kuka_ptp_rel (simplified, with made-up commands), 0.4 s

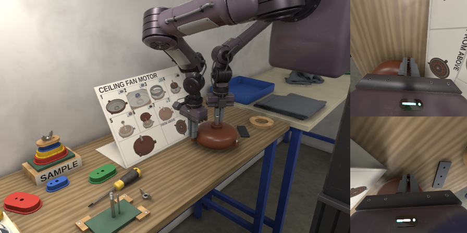R joints 79 27 -122 87 -52 -8 7, 446 -146 52, 0 0 -100, -61 -79 0, 8. L joints 73 12 -114 78 -60 -10 59, 438 31 53, 0 -1 -100, 99 -13 0, 7. Torso joints 923. Base. Camera -215 796 577, 64 -65 -41, -71 -70 1

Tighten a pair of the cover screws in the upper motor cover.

R: PTP_REL {A1 -5.85, A2 3.24, A3 8.86, A4 -0.10, A5 -4.84, A6 -4.95, A7 37.52}
R: GRIP(17.7)
L: PTP_REL {A1 6.15, A2 -4.32, A3 -10.07, A4 0.61, A5 6.40, A6 6.45, A7 -35.55}
L: GRIP(17.3)
